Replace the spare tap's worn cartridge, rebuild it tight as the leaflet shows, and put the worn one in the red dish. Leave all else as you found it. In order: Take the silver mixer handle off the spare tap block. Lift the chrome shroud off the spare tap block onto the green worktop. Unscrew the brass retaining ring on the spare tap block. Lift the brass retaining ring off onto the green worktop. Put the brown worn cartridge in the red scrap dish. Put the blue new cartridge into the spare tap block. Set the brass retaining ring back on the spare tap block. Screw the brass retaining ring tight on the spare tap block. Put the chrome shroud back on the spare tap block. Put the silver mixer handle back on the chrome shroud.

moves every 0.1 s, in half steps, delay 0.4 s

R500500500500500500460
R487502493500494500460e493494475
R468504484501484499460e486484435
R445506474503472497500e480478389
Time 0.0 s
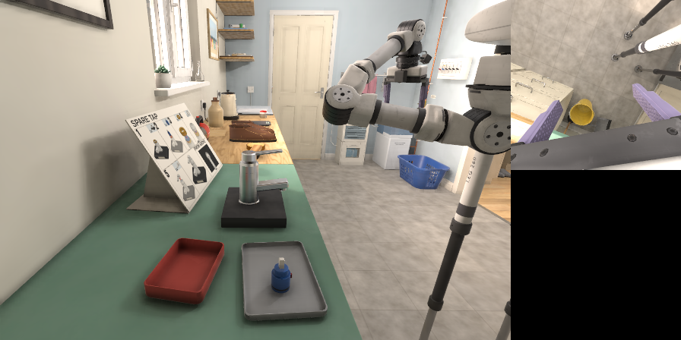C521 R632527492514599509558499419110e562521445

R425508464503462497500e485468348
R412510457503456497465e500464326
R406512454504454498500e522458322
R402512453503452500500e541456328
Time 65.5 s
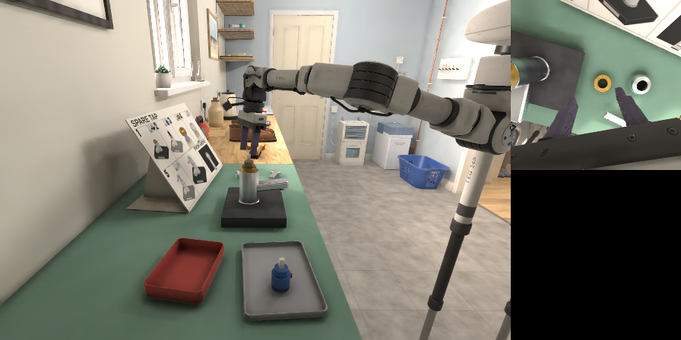C521 R497555462484598493461500592060e565502396

R505496406498528514500
R504500428499520510500
R502502450500512506500
R500502476500506503500
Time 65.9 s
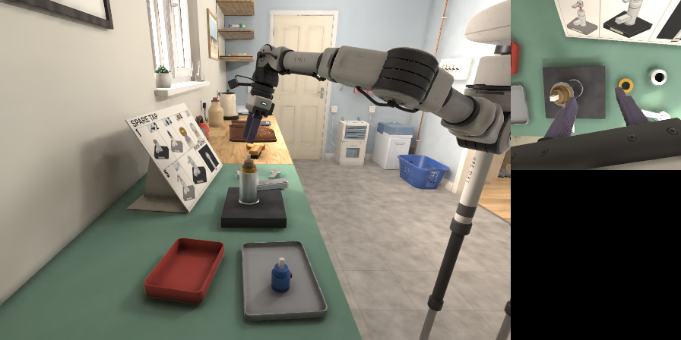C521 R497548444469595496487499599060e574501374

hold
hold
R500514500
R499526499500500500465
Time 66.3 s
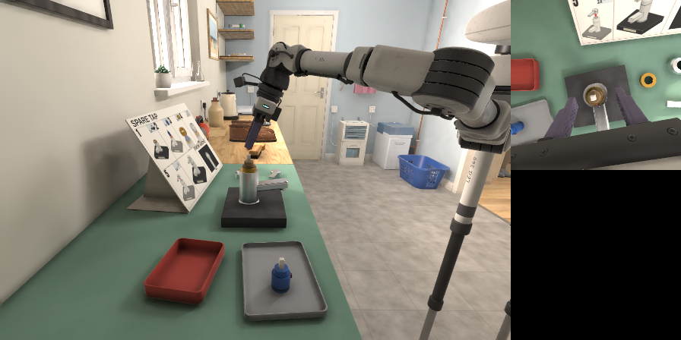C521 R498548430463593501500499600060e582503363

R499532499
R499532499
R500526500
R500518500
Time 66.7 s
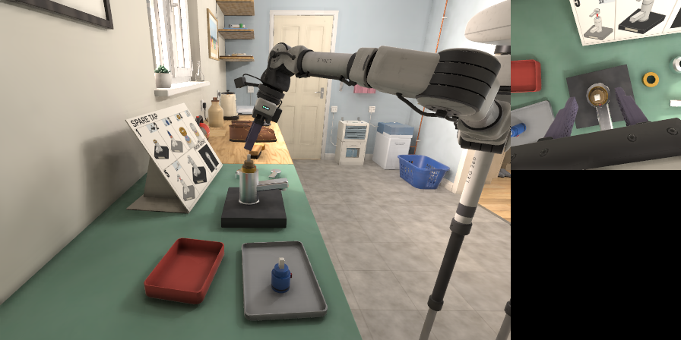C521 R498549430462593501501499600060e581504363

R500510500
hold
hold
R500500500500500500476
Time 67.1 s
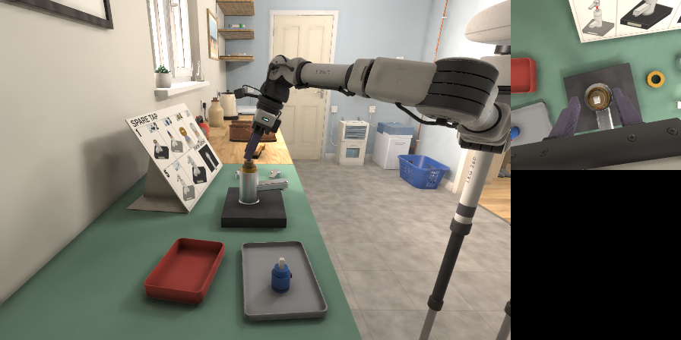C521 R497555429462593501501499600037e581507362

hold
hold
hold
hold
hold
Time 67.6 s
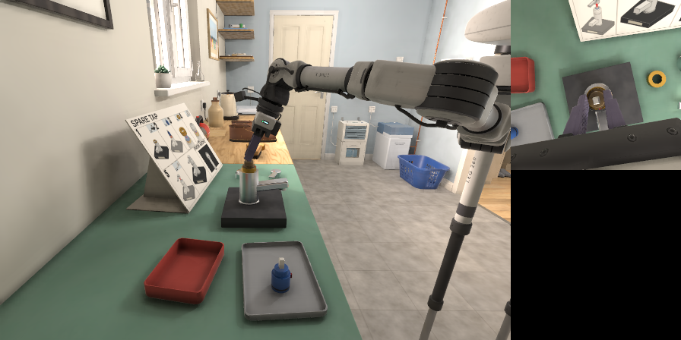C521 R497556429462593501501499600025e581507362

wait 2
R500480500
R500460500
R500452500
R497454494500498500500
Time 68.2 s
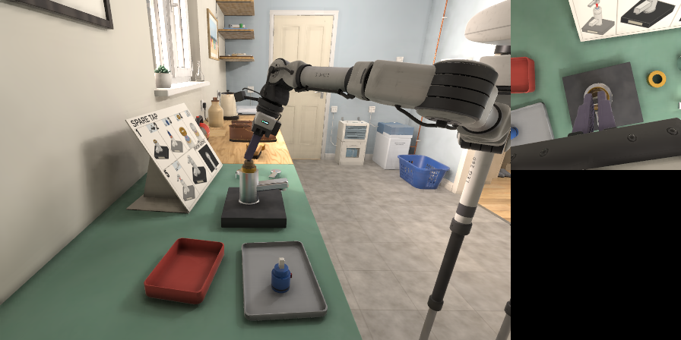C521 R497556429462593501501499600008e581507362

R490464475500494500500
R482476454500494500500
R473488432500494500500
R465494417500492500500
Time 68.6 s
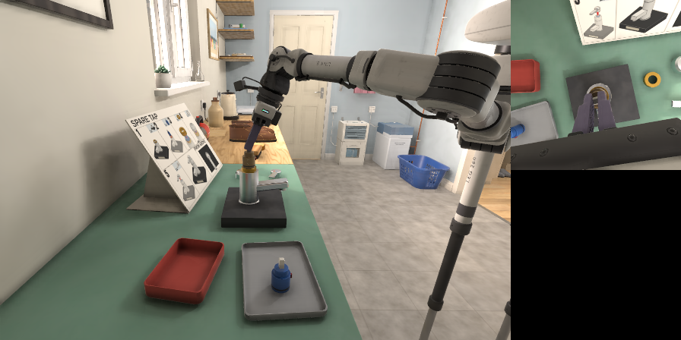C521 R497547429462593501500499600008e582503363

R461500407499492501500
R461502407499492501500
R462506405500492500500
R461510404500492500500
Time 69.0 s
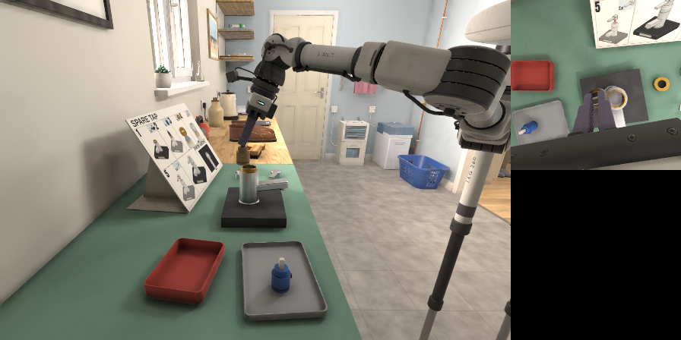C521 R491544415463593499495499600008e584503360

R462516405499492501500
R462520408499490501500
R464528410500490500500
R465536414500490500500
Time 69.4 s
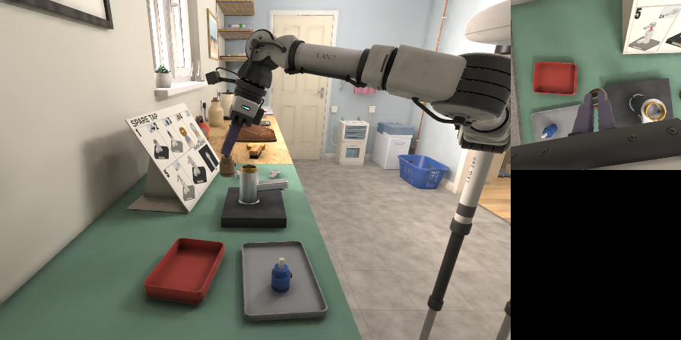C521 R482546392463593496489499599008e585506358

R467550421499488501500
R470562429499486501500
R479572446499486501500
R486574465500488500500
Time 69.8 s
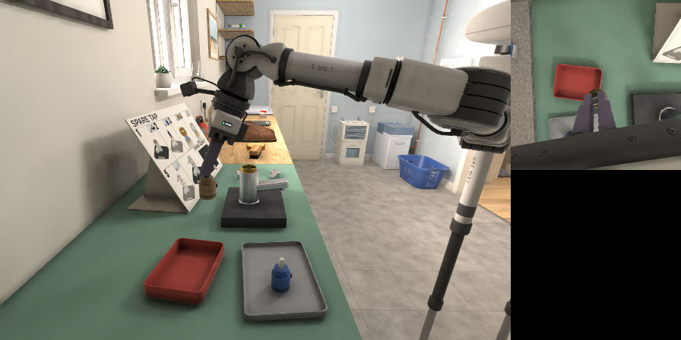C521 R475551375463593494482499598008e583511357

R492560482500490500500
R497542494500494500500
R500522497
hold
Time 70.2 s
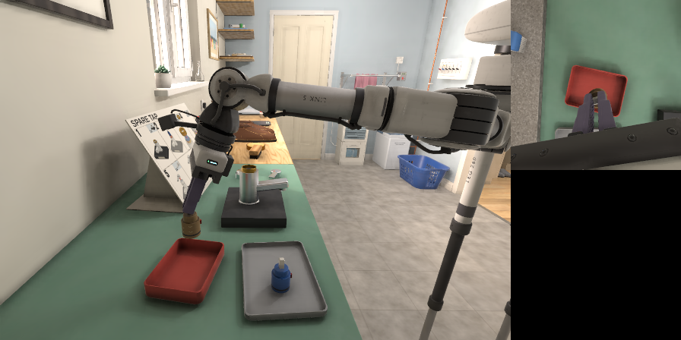C521 R469568363464593490472499596008e581519358

hold
hold
R499516501
R499534501
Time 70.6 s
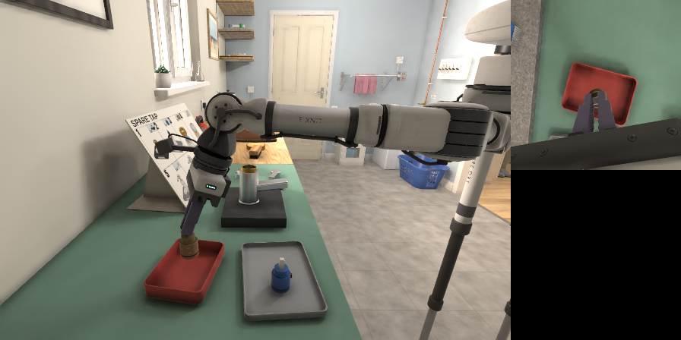C521 R469572362464593489470500595008e580521358

R499542501
R500536500
R500528500
R500520500
R500510500
